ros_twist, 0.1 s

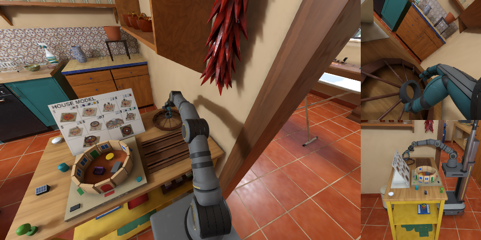R 694 -106 78, 3 0 -100, 100 0 3, 67, tips 12 0 104, 18 79 105, 4 80 105. Base. Camera 16 122 614, 68 -33 -65, -43 -90 0

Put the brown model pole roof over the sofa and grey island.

twist: {linear: {x: -0.001, y: -0.004, z: -0.052}, angular: {x: 0.00, y: 0.00, z: 0.00}}
gripper: {position: 0.067}
thumb: {thumb_x: 0.000, thumb_y: 0.000, thumb_z: 0.000}
index: {index_x: 0.000, index_y: 0.000, index_z: 0.000}
middle: {middle_x: 0.000, middle_y: 0.000, middle_z: 0.000}
cmd_vel: {linear: {x: 0.000, y: 0.000}, angular: {z: 0.00}}
